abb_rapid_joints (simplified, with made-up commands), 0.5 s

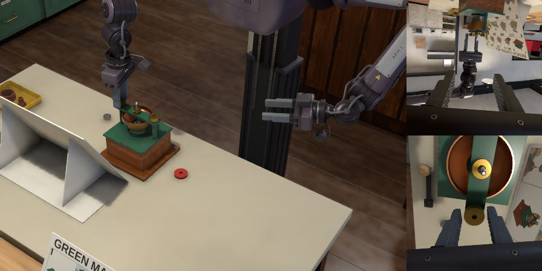R joints 110 28 -127 102 -60 12 -128, 475 -137 178, 0 0 -100, 94 34 0, 35. L joints 51 107 -120 125 24 50 44, 280 243 229, 48 -87 -12, 88 48 0, 53. Torso joints 815. Base. Camera 1402 938 1200, -60 -49 -63, -65 76 3
T_ROB_R: MoveAbsJ [110.0,27.9,-127.1,101.7,-59.8,11.7,-128.4], v10, fine, tool0;
T_ROB_R: g_MoveTo 35.1;
T_ROB_L: MoveAbsJ [51.1,107.2,-119.8,124.7,24.1,50.1,43.9], v10, fine, tool0;
T_ROB_L: g_MoveTo 52.5;
Set_torso [814.6];
Set_base [0.0,0.0,0.0];

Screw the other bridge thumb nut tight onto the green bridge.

T_ROB_R: MoveAbsJ [110.6,27.2,-128.2,101.5,-58.7,12.4,-144.8], v10, fine, tool0;
T_ROB_R: g_MoveTo 16.1;
T_ROB_L: MoveAbsJ [51.1,107.1,-119.9,124.5,24.2,50.1,43.9], v10, fine, tool0;
